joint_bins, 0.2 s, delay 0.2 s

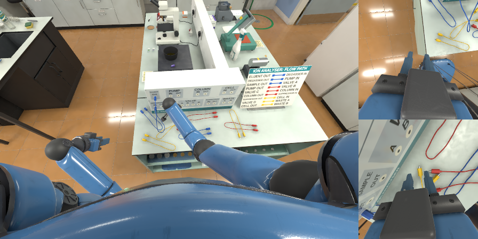R joints -27 27 63 -21 -83 72, 597 -42 870, 26 -26 -93, -70 -72 0, 31. L joints 43 -9 135 27 -109 -47, 377 359 1027, 47 -14 -87, -29 -96 0, 30. Torso joints 761. Base. Camera 97 -5 1670, 50 -4 -87, -8 -100 0

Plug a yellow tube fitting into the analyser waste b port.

128 127 128 128 129 128 84 128 128 128 128 128 128 80 128 128 128 128
